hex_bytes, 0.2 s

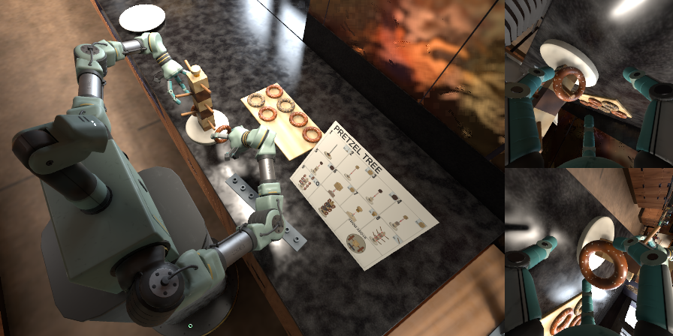R -101 899 642, -60 65 46, -20 -68 70, 92, tips 0 -61 147, 45 22 147, -46 22 147. L -274 899 890, 53 72 -45, -28 64 71, 113, tips 0 64 147, 56 -32 147, -56 -32 147. Base. Camera 1888, 1 87 50, 100 -1 0

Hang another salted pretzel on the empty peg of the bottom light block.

86581684D76889F92F75380080080080080080080080080080080080080080080035D800800800800800800800800800800800800
